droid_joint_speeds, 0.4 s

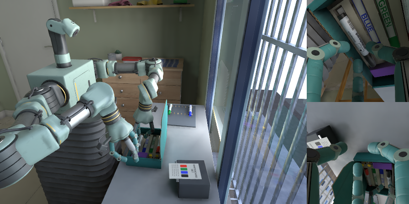R joints 100 69 -84 137 -131 110 77, 408 -303 158, 34 0 -94, -66 71 -24, 39, tips 0 -28 146, 24 14 146, -24 14 146. L joints 93 7 -95 101 -109 101 62, 381 -50 65, -18 0 -98, 98 0 -18, 31, tips 0 24 147, 20 -12 146, -20 -12 146. Torso joints 261. Base. Camera 573 -820 626, -14 89 -44, 99 15 -2

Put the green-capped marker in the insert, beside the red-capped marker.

[0.00, 0.00, 0.00, 0.00, 0.00, 0.00, 0.00, 0.72, 0.000, 0.000, 0.000, 0.000, 0.000, 0.000, 0.000, 0.000, 0.000, 0.20, 0.46, -0.06, 0.52, -0.20, -0.04, 0.05, 0.74, 0.000, 0.007, 0.000, 0.007, -0.004, -0.001, -0.007, -0.004, 0.000, 0.000, 0.000, 0.000, 0.000]
